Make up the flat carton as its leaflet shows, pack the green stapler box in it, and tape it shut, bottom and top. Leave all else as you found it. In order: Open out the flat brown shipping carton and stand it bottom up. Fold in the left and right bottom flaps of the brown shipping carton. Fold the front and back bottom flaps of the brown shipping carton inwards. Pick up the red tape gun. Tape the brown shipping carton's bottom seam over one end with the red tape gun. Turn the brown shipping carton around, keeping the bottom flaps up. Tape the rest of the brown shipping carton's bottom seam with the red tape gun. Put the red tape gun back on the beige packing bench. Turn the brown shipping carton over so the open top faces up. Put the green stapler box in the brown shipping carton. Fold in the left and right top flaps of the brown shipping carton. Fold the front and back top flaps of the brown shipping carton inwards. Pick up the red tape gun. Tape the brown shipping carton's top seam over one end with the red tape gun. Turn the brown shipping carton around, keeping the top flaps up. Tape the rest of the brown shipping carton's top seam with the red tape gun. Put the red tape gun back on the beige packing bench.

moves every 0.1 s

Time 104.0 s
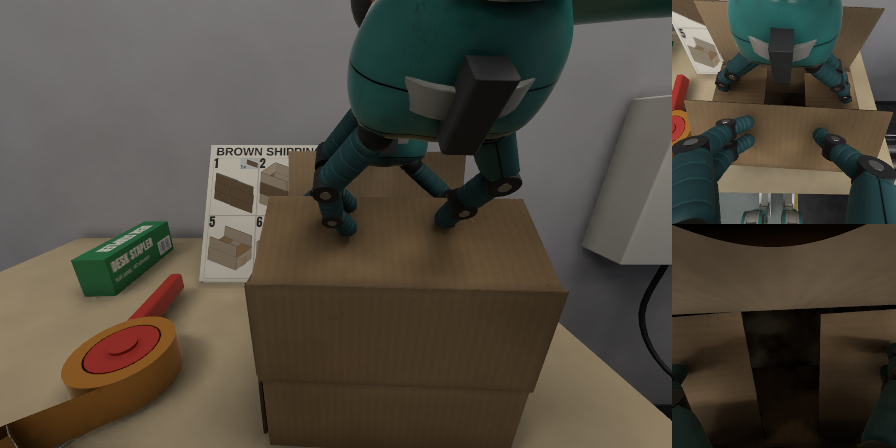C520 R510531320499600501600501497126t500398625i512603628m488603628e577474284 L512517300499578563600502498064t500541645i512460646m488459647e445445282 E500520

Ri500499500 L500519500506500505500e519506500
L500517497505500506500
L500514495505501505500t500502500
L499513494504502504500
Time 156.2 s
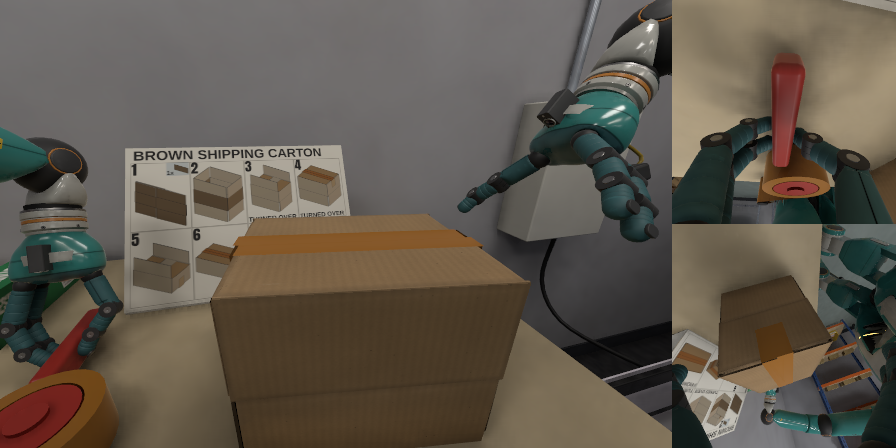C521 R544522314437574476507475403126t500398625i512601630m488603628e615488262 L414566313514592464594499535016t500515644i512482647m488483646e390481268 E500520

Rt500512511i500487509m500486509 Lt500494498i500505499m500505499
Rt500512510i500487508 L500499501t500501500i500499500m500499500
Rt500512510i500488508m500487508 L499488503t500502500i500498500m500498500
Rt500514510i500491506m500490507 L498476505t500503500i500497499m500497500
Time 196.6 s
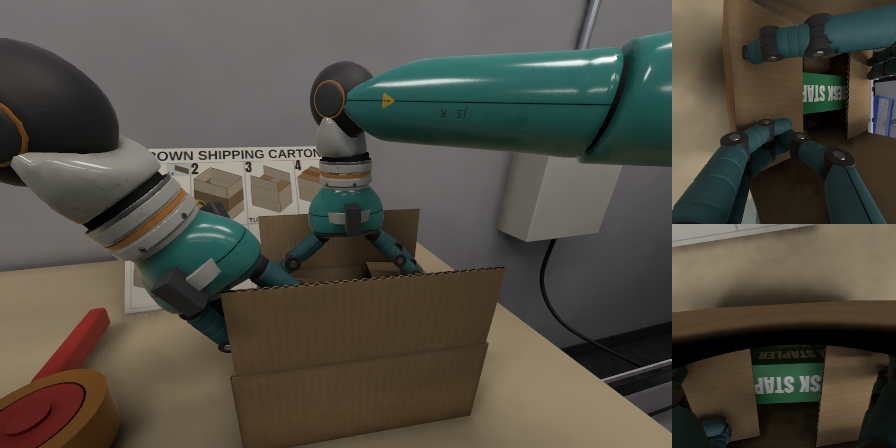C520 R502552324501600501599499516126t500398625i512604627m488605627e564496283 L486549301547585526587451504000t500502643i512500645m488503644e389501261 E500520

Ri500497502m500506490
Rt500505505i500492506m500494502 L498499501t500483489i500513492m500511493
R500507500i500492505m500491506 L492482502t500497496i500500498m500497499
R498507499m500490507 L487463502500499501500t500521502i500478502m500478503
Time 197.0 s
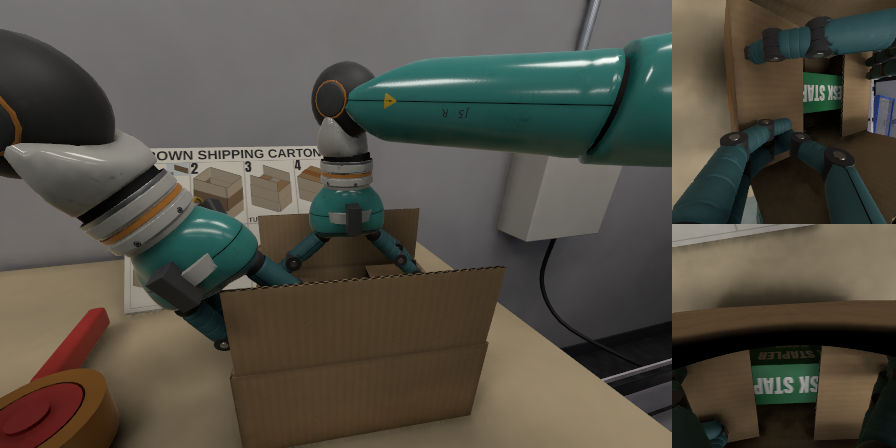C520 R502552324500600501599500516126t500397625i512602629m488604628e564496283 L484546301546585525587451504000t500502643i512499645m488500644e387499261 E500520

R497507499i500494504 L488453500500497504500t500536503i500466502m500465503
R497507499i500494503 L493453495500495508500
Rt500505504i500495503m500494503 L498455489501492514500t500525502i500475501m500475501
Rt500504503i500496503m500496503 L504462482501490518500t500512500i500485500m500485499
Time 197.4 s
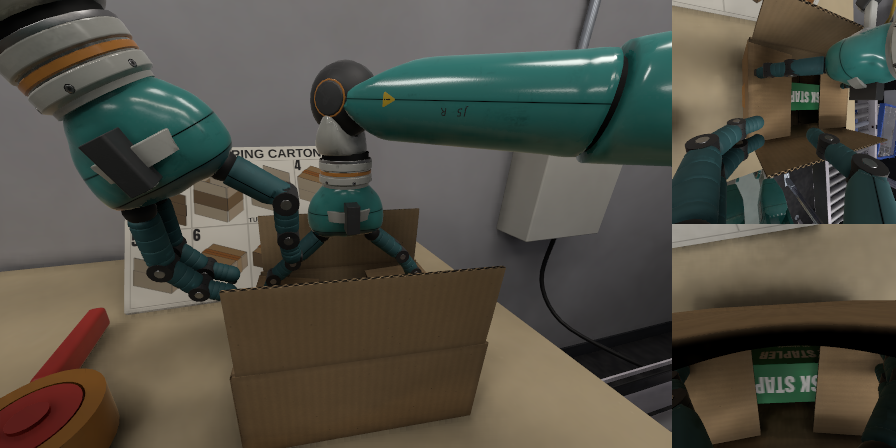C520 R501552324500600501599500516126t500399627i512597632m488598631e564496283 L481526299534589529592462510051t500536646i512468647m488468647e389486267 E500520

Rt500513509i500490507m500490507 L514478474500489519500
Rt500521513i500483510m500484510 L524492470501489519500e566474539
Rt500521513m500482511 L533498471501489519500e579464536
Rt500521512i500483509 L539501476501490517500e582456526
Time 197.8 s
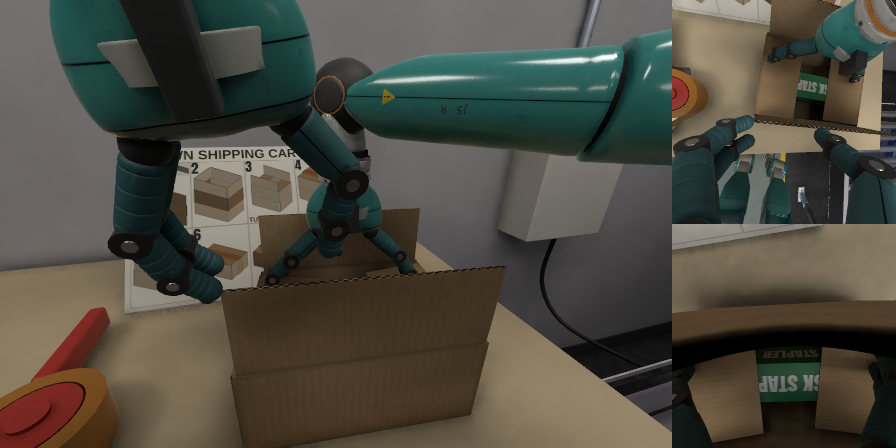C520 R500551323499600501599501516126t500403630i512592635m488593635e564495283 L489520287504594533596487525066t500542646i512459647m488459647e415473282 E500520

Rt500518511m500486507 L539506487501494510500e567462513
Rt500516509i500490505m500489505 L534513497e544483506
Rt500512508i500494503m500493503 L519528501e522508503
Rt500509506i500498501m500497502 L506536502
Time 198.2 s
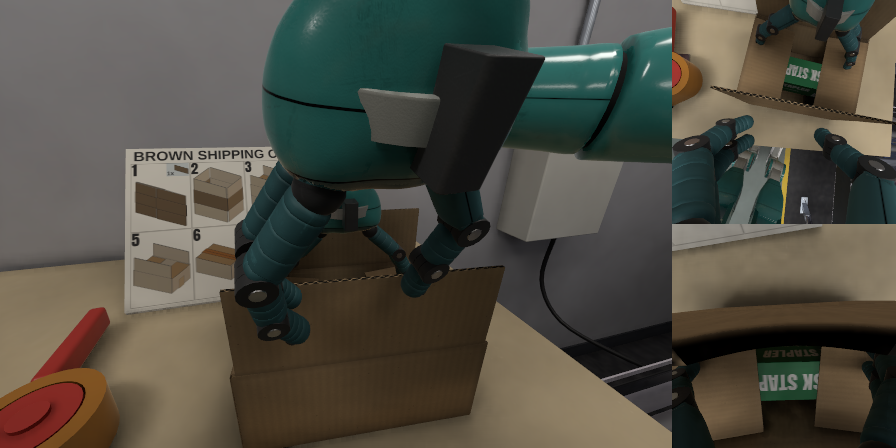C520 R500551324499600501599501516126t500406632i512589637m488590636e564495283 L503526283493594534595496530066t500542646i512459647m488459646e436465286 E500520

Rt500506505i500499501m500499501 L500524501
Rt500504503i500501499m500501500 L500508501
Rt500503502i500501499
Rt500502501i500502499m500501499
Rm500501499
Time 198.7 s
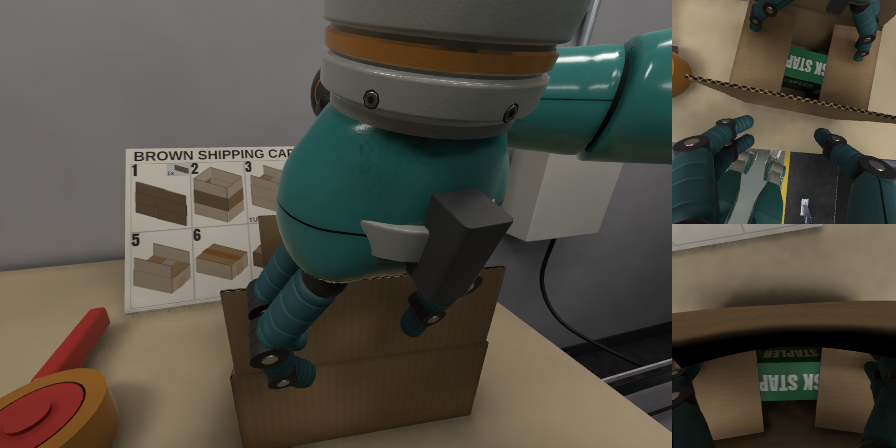C520 R500551324498600500599502516126t500405631i512591636m488591635e564495283 L503533283494594534595495530066t500542646i512459647m488459646e436469286 E500520

Rt500501501i500502499
Ri500502499m500502499 L499500502
hold
hold
Rt500501501 L500500503
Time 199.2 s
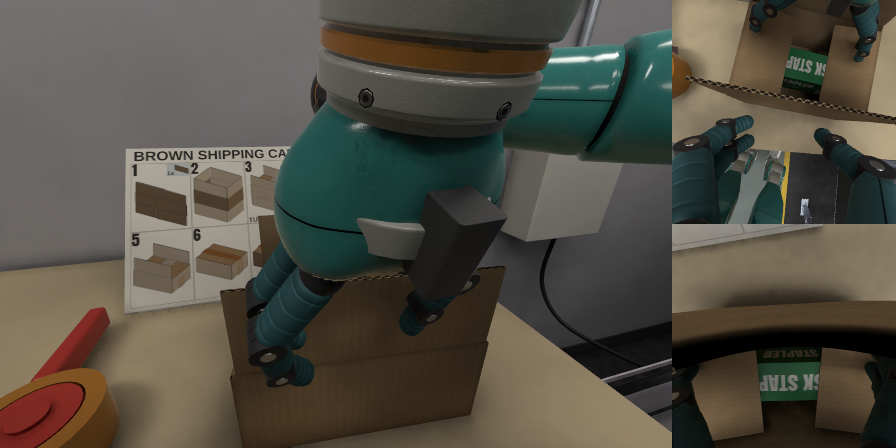C520 R500551324498600501599502516126t500405631i512591635m488592635e564495283 L503533284494594534595495530066t500542646i512459647m488459646e436469286 E500520

Ri500502499 L499497511499500502500
L497494519499500504500
L496496524502501506500
L496500525505502507500
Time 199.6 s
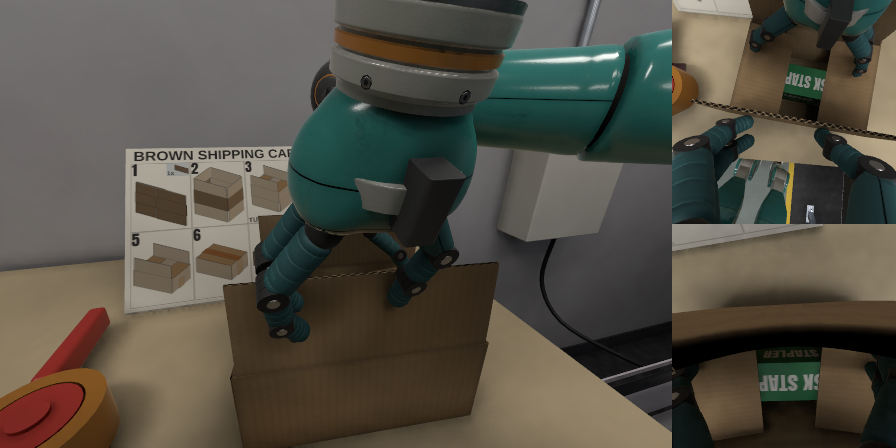C520 R500551324498600501599502516126t500405631i512592635m488592635e564495283 L502531291488593535596501529066t500542646i512459647m488459646e436467286 E500520

L497504524507504506500
L496507523509505505500
L496512522510505503500
Ri500502499 L496515519510505501500
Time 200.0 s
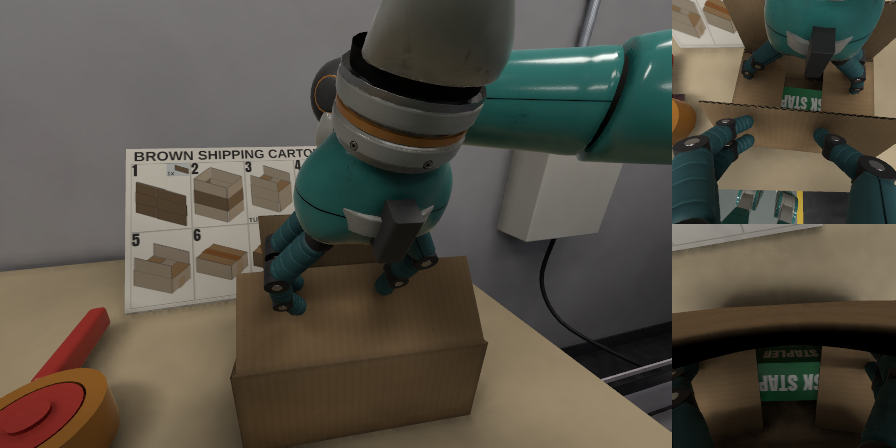C520 R500551324498600501599502516126t500405631i512592635m488592635e564496283 L500534300486587548598504521065t500541645i512459647m488459646e437467286 E500520

L497518514509504500500
L498520510509503501500
Rt500502502i500501500 L499520505508501503500t500502500
Ri500499500m500501500 L500519500507500506500
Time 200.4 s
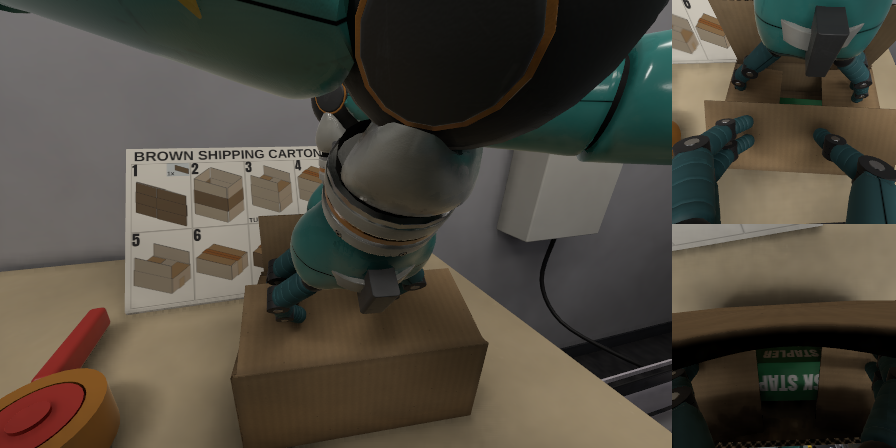C520 R500551324498600501599502516126t500405631i512593635m488592635e564496283 L500540303486579559598504518065t500542645i512459647m488459646e438470286 E500520

Rt500503502 L500517497506500507500
L501516495505501507500
L501514494504502505500t500501501
Rt500503503m500500499 L501512494502502504500
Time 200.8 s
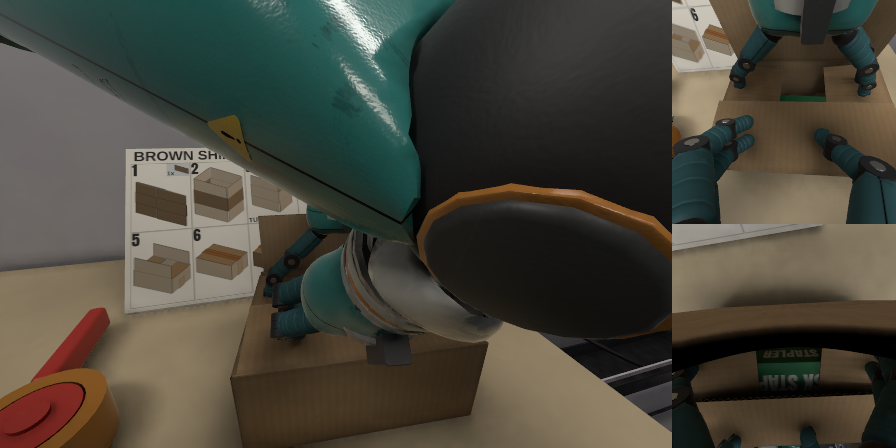C520 R500551324498600500599502516126t500405631i512592634m488592635e564496283 L500545302482573566598509517066t500542645i512459647m488459646e445473286 E500520

Rt500505504i500498502m500499501 L500509496
Rm500498501 L500506497499501502500
Rt500504503i500499501m500499501
Rm500500501
Rt500503502i500500499m500501500
Rt500502502
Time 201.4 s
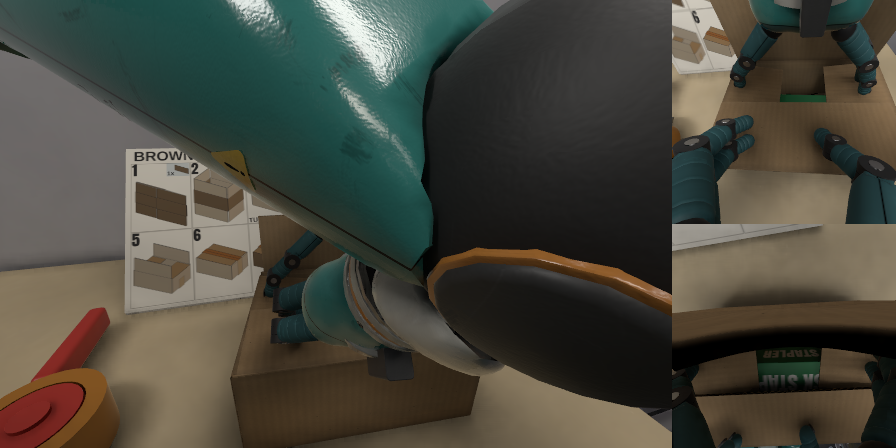C520 R500551324498600500599502516126t500405631i512592634m488592635e564496283 L500545301481572567598509518066t500542646i512459647m488459646e447474286 E500520

R502507500t500505504i500496503m500496502
R502489502t500512508i500490506m500490505e498497502 Lt500501500
R501468504t500521512i500483509m500484508e497486504
R500453507t500525512i500480509m500481509
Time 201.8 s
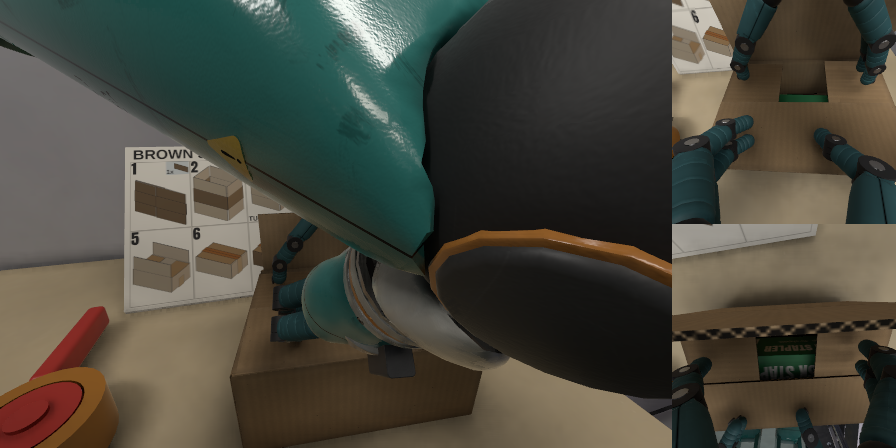C521 R501542324500600500599500516126t500418640i512581641m488581641e564493283 L500544301481572567598509517066t500542645i512459647m488459646e447474286 E500520

R499447509t500521509i500483507m500483507
R499450512t500492497i500506498m500506498e492461506
R498454516500500500500t500494500i500503502m500503502e490461505
R496470525505498502500t500497501i500496502m500495502
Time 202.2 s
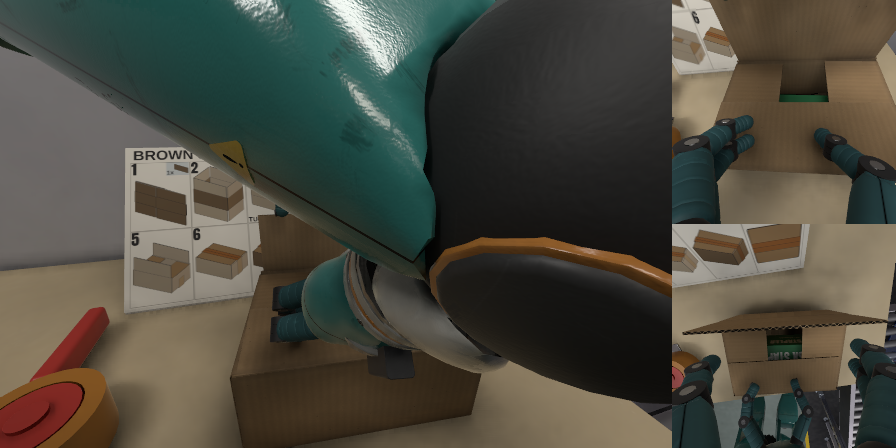C521 R500521330500600502599500517126t500421643i512579644m488579644e560477286 L500544301481572567598510517066t500542645i512459647m488459646e447474286 E500520

R495488533510495504500t500508503i500485504m500491504
R495498537513494505500t500514502i500490502m500488502
R496504536514494506500t500513500i500489500m500488500
R497519525511495504500t500510500i500489500m500488500
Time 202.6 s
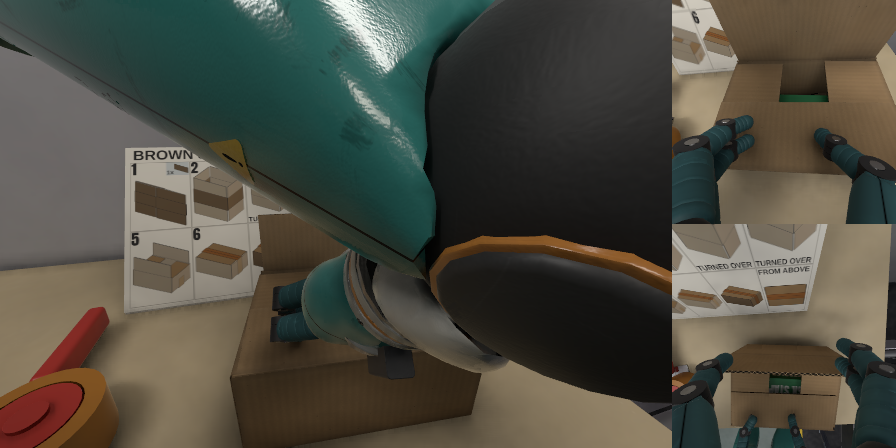C521 R498521346491598520597504525110t500436646i512563647m488563647e559475286 L500544301481572567598510517066t500542645i512459647m488459646e447474286 E500520

R499532512506497502500t500507500i500489500m500489500
R500529498503498500500t500505500i500489500m500488500
R501518489501498499500t500505500i500489500m500488500
R503507479500498497500t500506500i500489500m500489500
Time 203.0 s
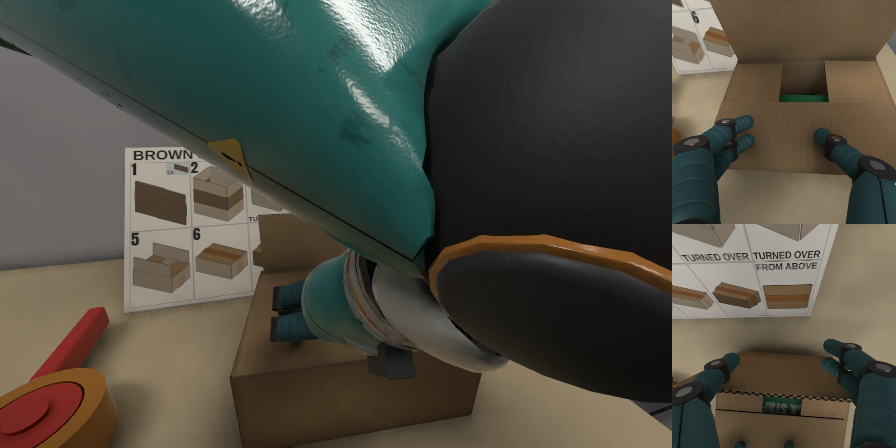C521 R498530344491597523596502528089t500443646i512549647m488549647e562481286 L500544301481572567598509517066t500542645i512459647m488459646e447474286 E500520

R504501473498498495500t500508500i500490500m500490500
R504499474497499494500t500509500i500495500m500495500
R503502478495501494500t500509500i500496500m500496500
R503506481494502494500t500510500
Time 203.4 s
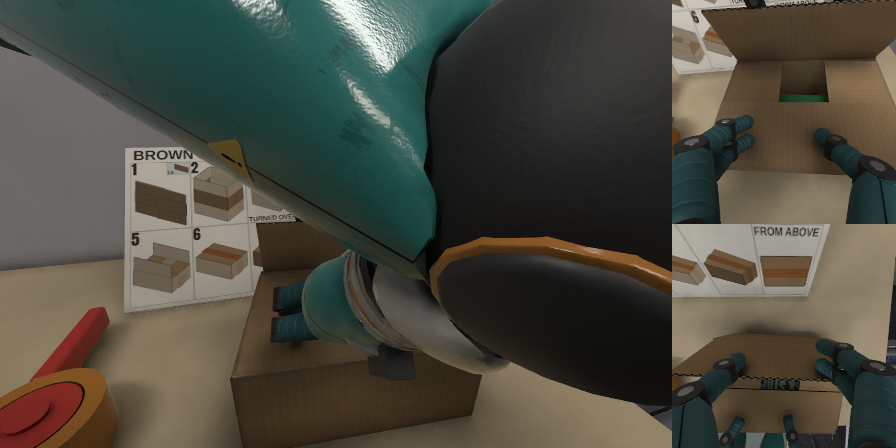C521 R499530334499598519596496528076t500449646i512542647m488543647e565480286 L500544301482572567598509517066t500543645i512459647m488459646e447474286 E500520

R503509482493502494500t500507500i500493499m500493499
R503514484493503495500t500518499i500485498m500484498
R503517487493504496500t500526497i500480497m500479497
R503520490493505497500t500522497i500487498m500487498 Lt500500501
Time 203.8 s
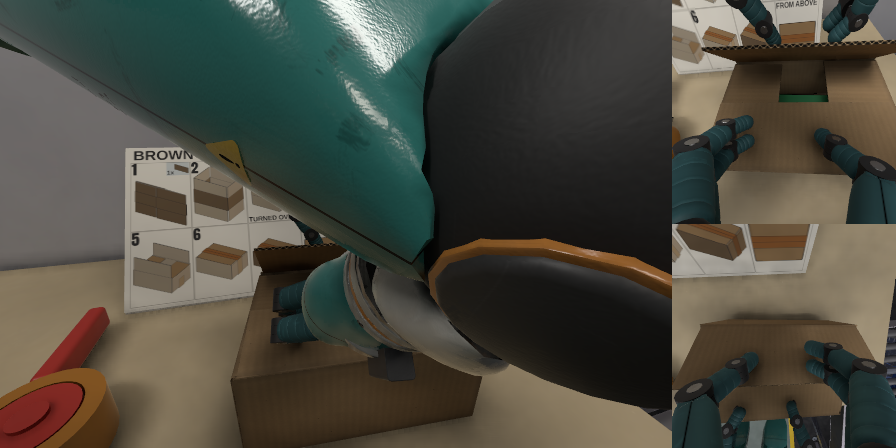C520 R501535328506599510597492523043t500469644i512527645m488530645e563482286 L500545301482572567598509517066t500542645i512459647m488459646e447474286 E500520

R501520493493505499500t500495500i500511501m500511501
R500520496492504501500i500516502m500516502
R500519500493504502500m500518502
R500518502493503503500t500489502
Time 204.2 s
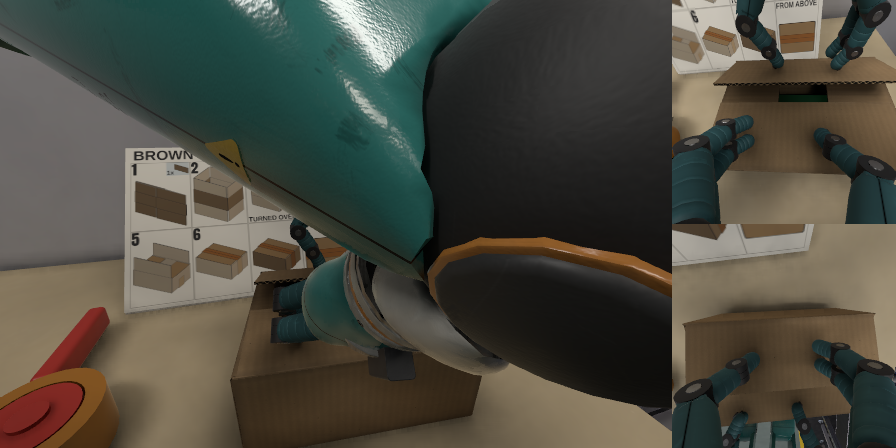C520 R501541327505600500598496517060t500464644i512539646m488544647e560485285 L500544301482572567598509517066t500542646i512459647m488459646e447474286 E500520

R500516505494502502500t500490501m500501500
R499512506496501501500t500490501m500497500 Lt500501500
R498509505498501500500m500496500
R498506503499501499500t500493501m500497500
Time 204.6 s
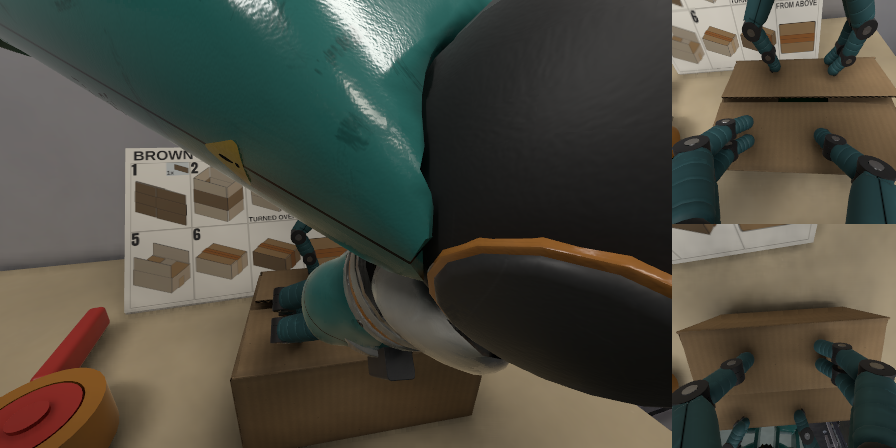C520 R501544328502600494599499516066t500458645i512540646m488542647e558487285 L500544301482572567598509517066t500542646i512459647m488459646e447474286 E500520

R499505502t500494501
R499505501500500499500t500494501
hold
Rt500495501
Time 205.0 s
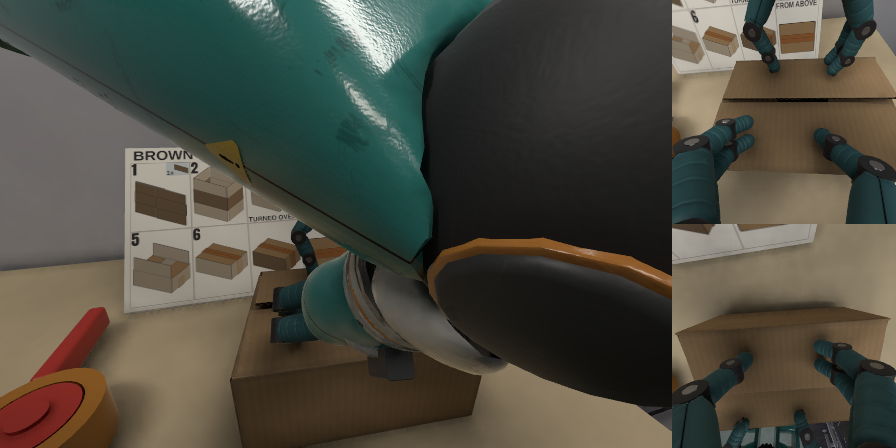C520 R501544329502600494599499516067t500457645i512540646m488541647e557487285 L500544301482572567598509517066t500542646i512459647m488459646e447474286 E500520

R499504501
R499504500t500496501
R499506498 Lt500501500
R499506497 L499504498497501501500
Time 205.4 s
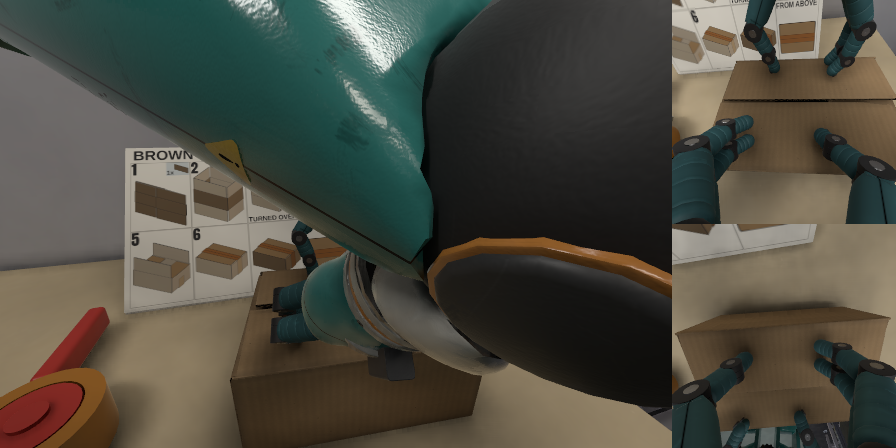C520 R501544328502600494599499516067t500457646i512540646m488541647e557487285 L500544301482572567598509517066t500542645i512459647m488459646e447474286 E500520

R498490505t500497500 L500490493491502498500
R497471513500498499500 L499473488485503494500
R499459511504490502500t500499500e500480502 L493462492486502493500
R503461502507480505500t500503500 L485461500488500495500
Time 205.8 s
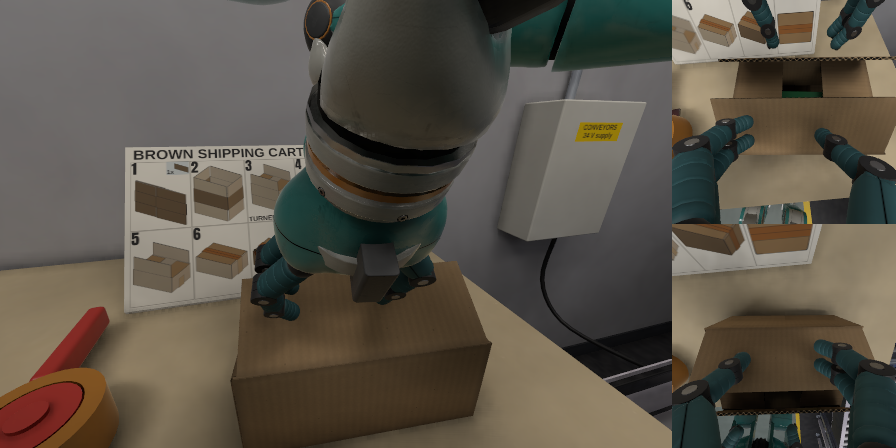C521 R500532332501600498597500526070t500454646i512540646m488541647e557481286 L499533298490584554599503513067t500543645i512459647m488459646e437467286 E500520

R510469496509475507500 L476467505488498497500t500499500
R513476494509474508500 L466473508486497497500
R514482493508476507500t500502499 L456480511485496496500
R515487492507478506500 L450485513484496496500
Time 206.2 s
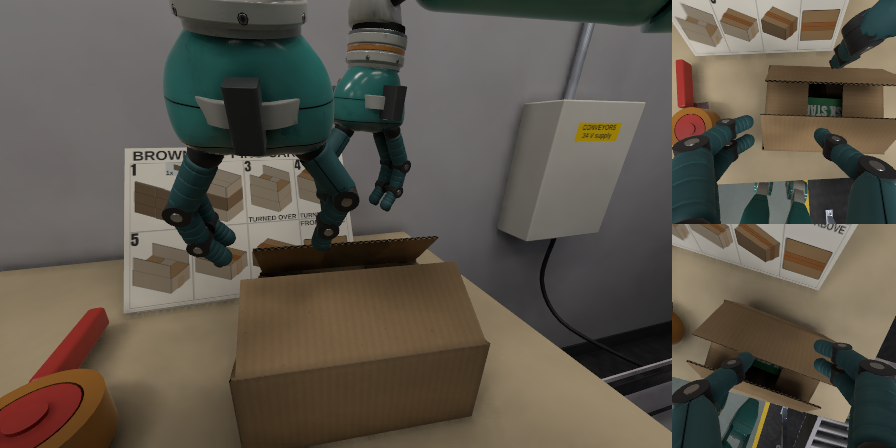C521 R505521329488599511581503559066t500457646i512540646m488541647e572479285 L483522301493593536599501517066t500542645i512459647m488459646e416459281 E500520

R516493491506480506500 L448494514483495495500
R518497491506480506500 L448500514482495495500
R518499492506481506500 L447508513482495496500
R517500492506482505500 L447512513482495496500
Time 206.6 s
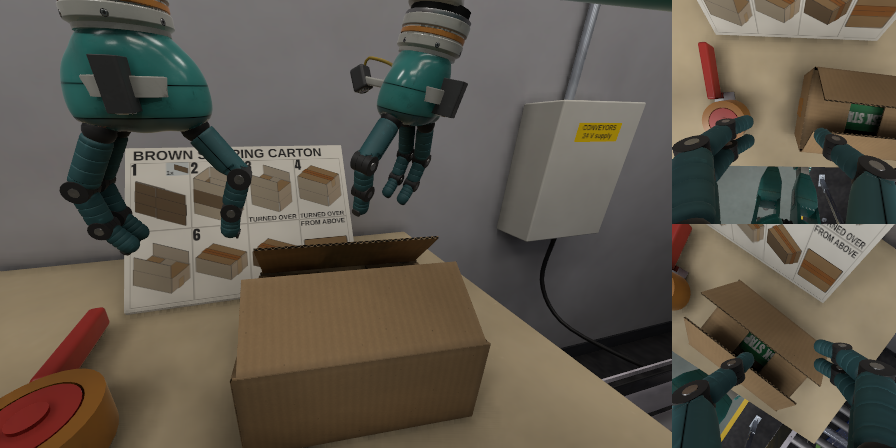C521 R513519326476596516560502580066t500458645i512540646m488541647e588481280 L460523306498599510597499524066t500542645i512459647m488459646e395460271 E500520

R516500492506482505500 L448516513482496495500
R516500492505483505500 L449518513483496495500
R517500493505484505500 L449519513484496496500e487509490
R517500493505486504500 L449518513485496497500
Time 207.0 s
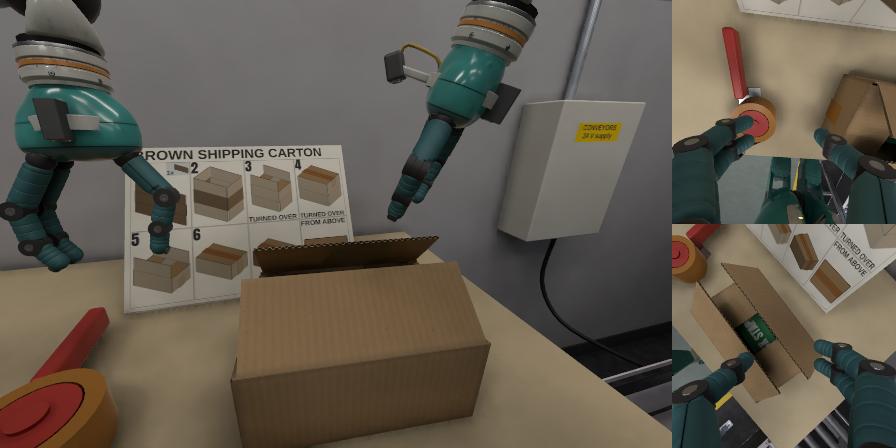C521 R520518322465592517539497592066t500458645i512540646m488541647e600483274 L438530311506599485595499530066t500542645i512459647m488459646e386465265 E500520

R517499492504488504500e520508486 L449518513487496497500
R516498492503489503500 L450519512488497497500
R516498492503490503500 L450520511489498497500
R515497494503491503500 L454520511490498498500
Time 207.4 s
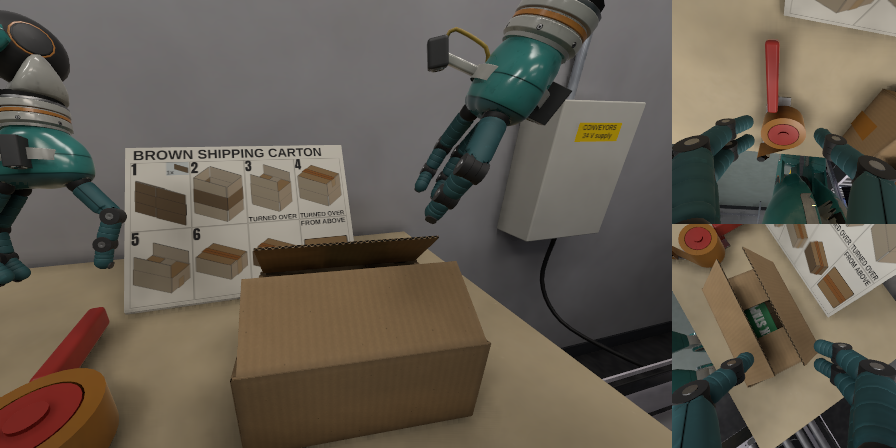C521 R527517319458589517524493597066t500458645i512540646m488541647e608485268 L417537315513594469594499535066t500542645i512459647m488459646e385470264 E500520

R509499496501494502500 L471513507493498499500
L490505502
hold
R500501500
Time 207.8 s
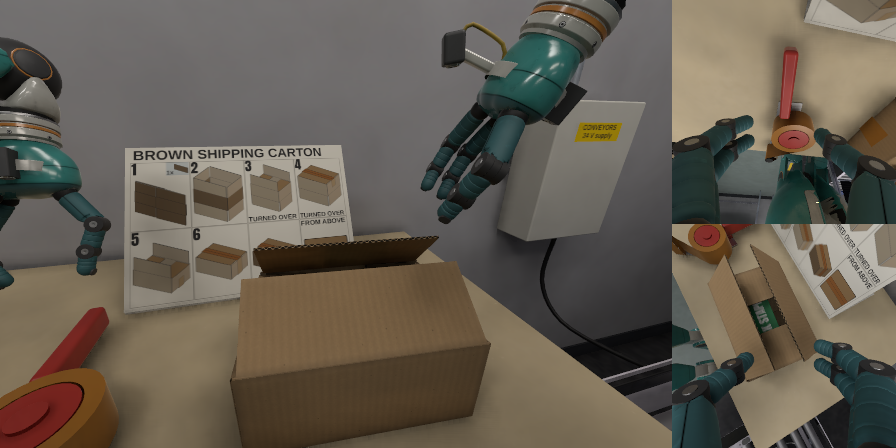C521 R528517318456589516521493598066t500458645i512540646m488541647e611486266 L412539316514593465593500536066t500542645i512459647m488459646e387473266 E500520

hold
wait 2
R500502501 L501501500
hold
hold
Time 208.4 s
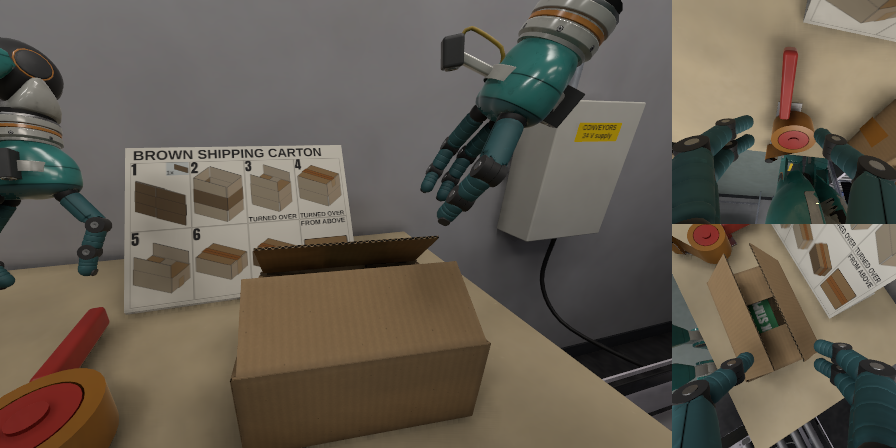C521 R528517319457589516521493598066t500458645i512540646m488541647e611486266 L412540316513593465593500536066t500542645i512459647m488459646e387473266 E500520

hold
L502516496
L505531493500501500500
L506539492
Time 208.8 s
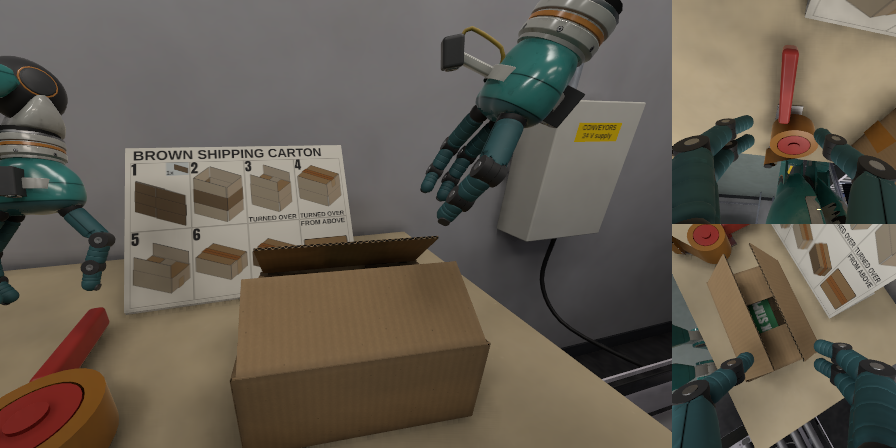C521 R528517319457589516521493598066t500458645i512540646m488541647e611486266 L413546315513593465594500535066t500542645i512459647m488459646e386476266 E500520

R500500500 L505537494
L502533495
L501528496
L501525497
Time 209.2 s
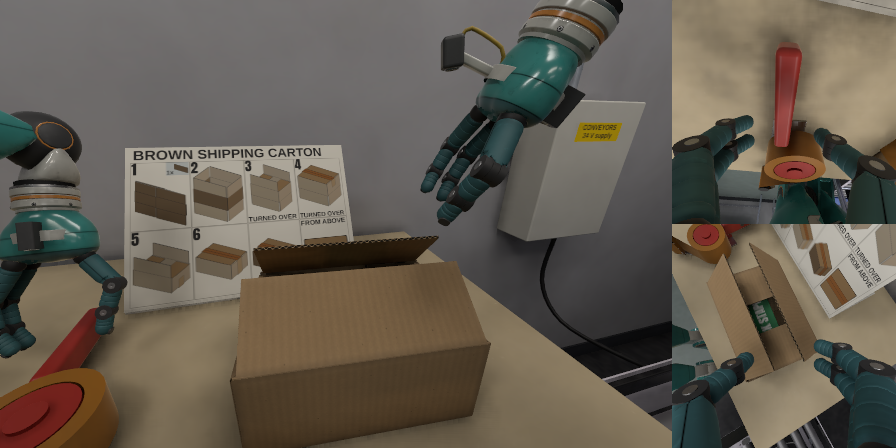C521 R528517318457589516521493598066t500458645i512540646m488541647e611486266 L415560312513593464594500535066t500542645i512459647m488459646e387483265 E500520

L501523498
L500515499
hold
hold
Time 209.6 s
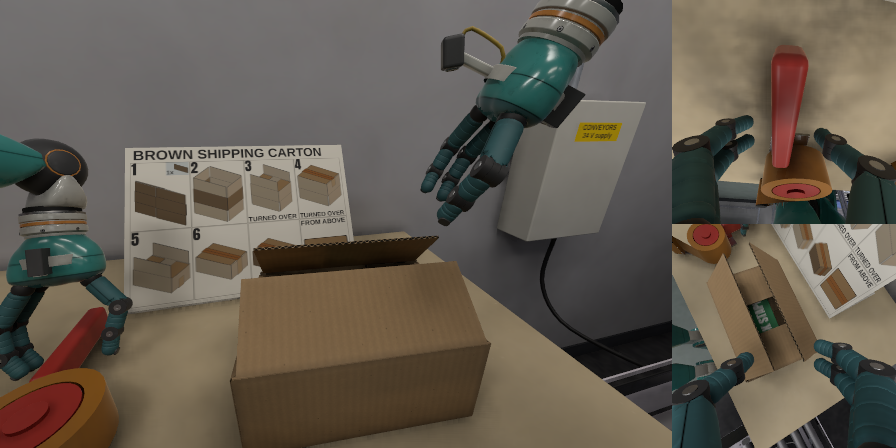C521 R528517318457589516521493598066t500458645i512540646m488541647e611486266 L415567312513593465594500535066t500542645i512459647m488459646e388486266 E500520

hold
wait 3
L500499499
hold
hold
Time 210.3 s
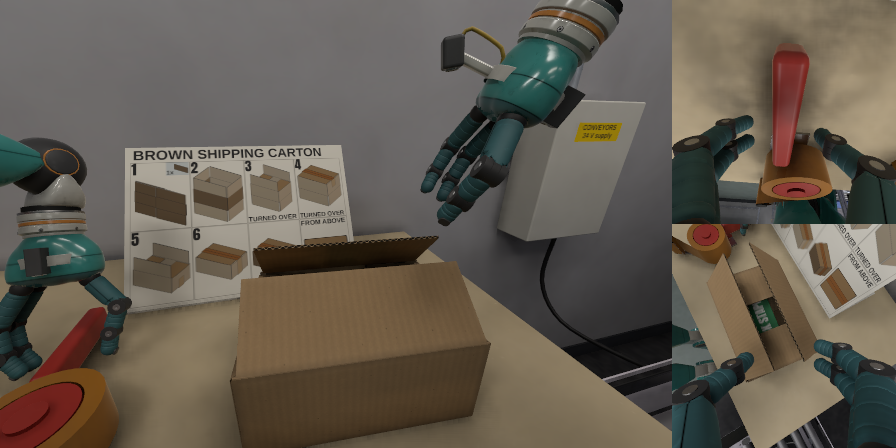C521 R528517318457589516521493598066t500458645i512540646m488541647e611486266 L415566312513593465594500535066t500542645i512459647m488459646e388486265 E500520

hold
Lt500495500i500505500m500505500
hold
Lt500495500m500505500
Lt500495500i500505500m500505500
Lt500495500i500505500m500505500
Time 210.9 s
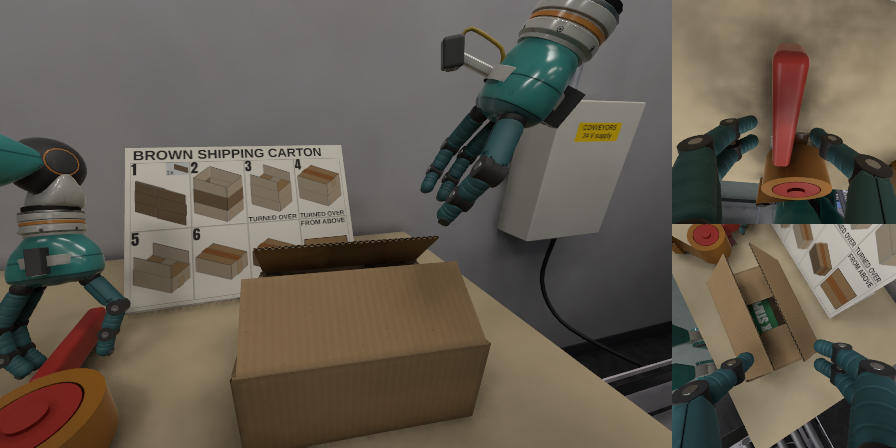C521 R528517318457589516521493598066t500458645i512540646m488541647e611486266 L415566312513593465594500535056t500537646i512464647m488464646e388486265 E500520

Lt500495500i500505500m500505500
Lt500495500i500505500m500505500
Lt500495500i500506500m500505500
Lt500495500i500506500m500505500
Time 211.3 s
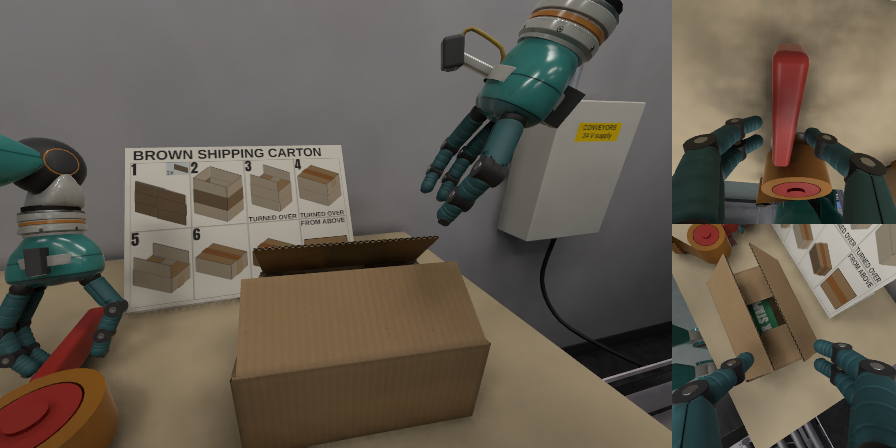C521 R528517318457589516521493598066t500458645i512540646m488541647e611486266 L415566312513593465594500535044t500531646i512469647m488470647e388486265 E500520

Lt500495500i500506500m500505500
Lt500495500i500506500m500505500
Lt500495500i500506500m500505500
Lt500495500i500506500m500505500
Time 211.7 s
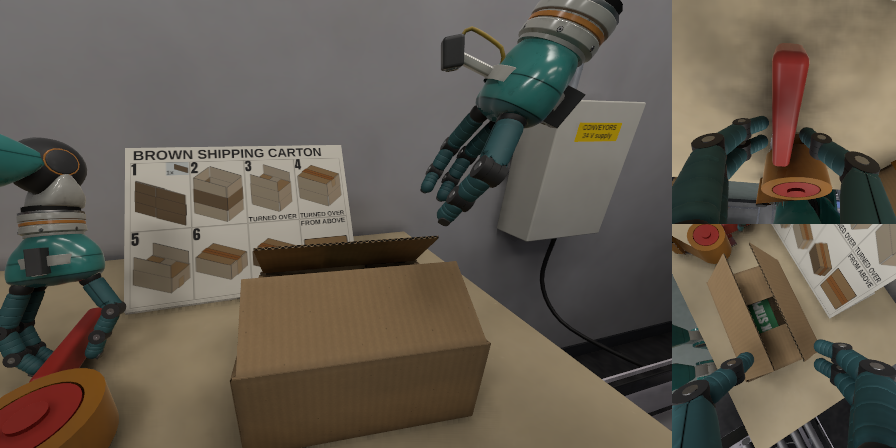C521 R528517318457589516521493598066t500458645i512540646m488541647e611486266 L415566312513593465594500535032t500525646i512476647m488476646e388486265 E500520

Lt500495500i500506500m500505500
Lt500495500i500506500m500505500
Lt500495500i500506500m500505500
Lt500495500i500503499m500505500
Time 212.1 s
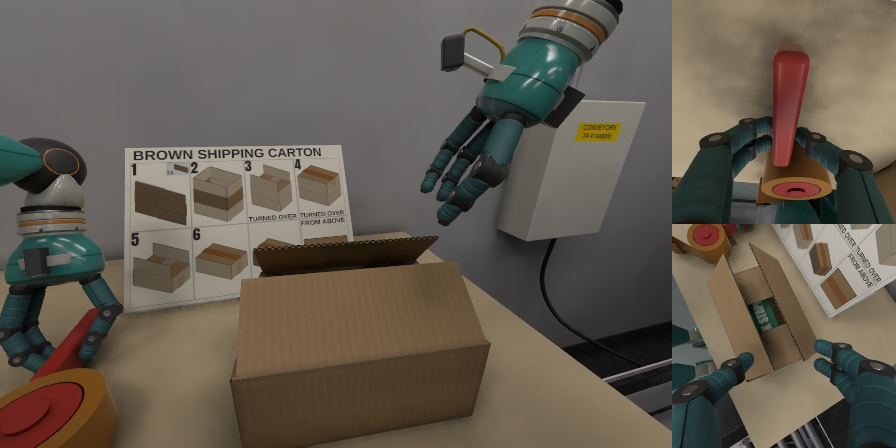C521 R528517318457589516521493598066t500458645i512540646m488541647e611486266 L415566312513593465594500535021t500519646i512482647m488481647e388486265 E500520

Lt500497500i500501499m500505500
Lt500495498i500506498m500503499
Lt500486494i500514496m500510496
Lt500477488i500520492m500517492
Lt500475487i500521491m500519492
L500500500i500521491
L500490499497500499500
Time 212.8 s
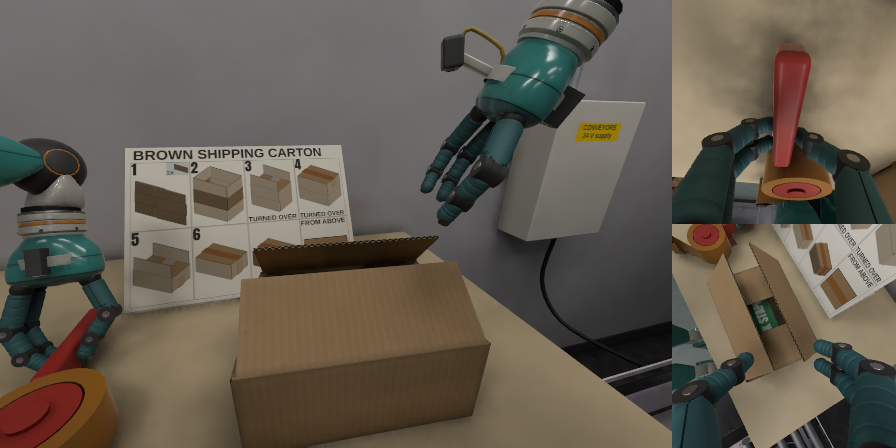C521 R528517318457589516521493598066t500458645i512540646m488541647e611486266 L415566312513593465594500535016t500517645i512484647m488483646e388486265 E500520

L501473496490500497500t500476488
L504460492486500495500
L506456488485500494500
L506458484485500494500
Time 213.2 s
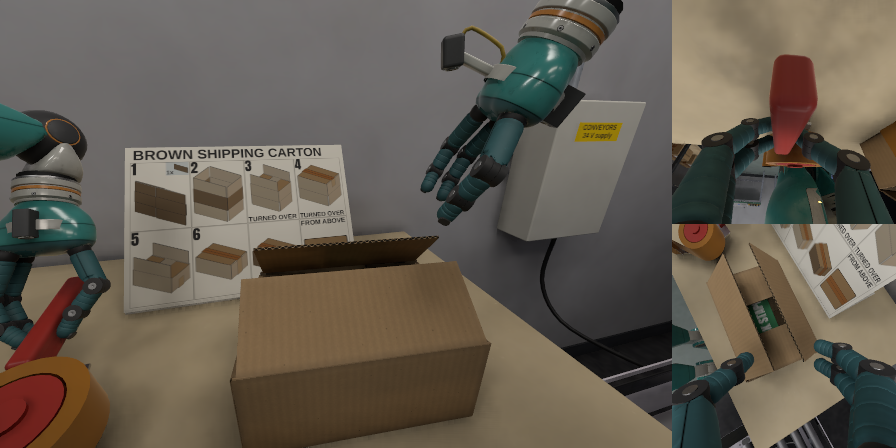C521 R528517318457589516521493598066t500458645i512540646m488541647e611486266 L416552308518585450594501535016t500517645i512485646m488484646e390482268 E500520

L507460480486500494500
L508463477487500495500e494485496
L509464474490500496500e490478493
L511466471496500498500e482474485
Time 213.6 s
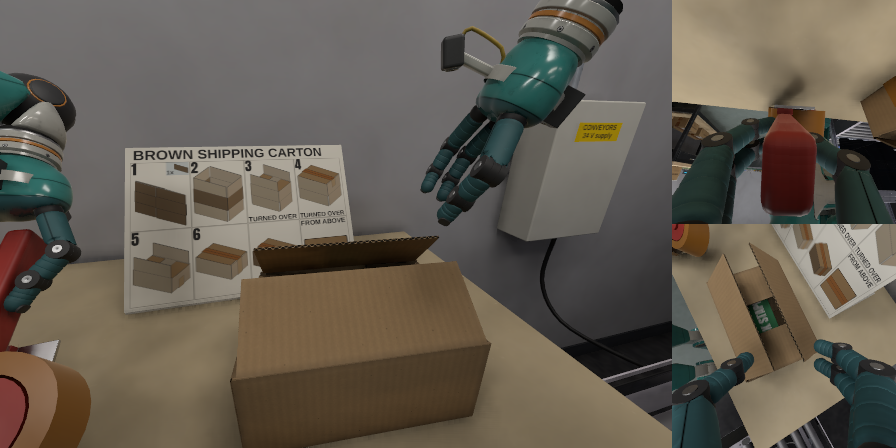C521 R528517318457589515521493598066t500458645i512540646m488541647e611486266 L420536298523574437594500535015t500517645i512485646m488484646e387475266 E500520

L512469467504500501500i500519493e474472475
L513474463510500504500e471472467
L514477461516500505500e472471462
L512474468518500506500
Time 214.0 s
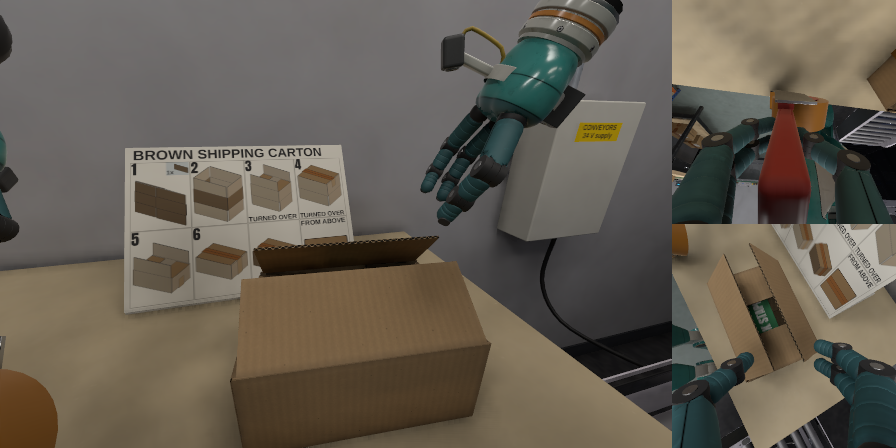C521 R528517318456589516521493598066t500458645i512540646m488541647e611486266 L425525283518583448594501534016t500517645i512485646m488484646e375463252 E500520

R501502500 L508465481519500506500
R500502500 L504455493519499505500
R500503500 L502448498518499504500
R500503500 L504446502516500500500
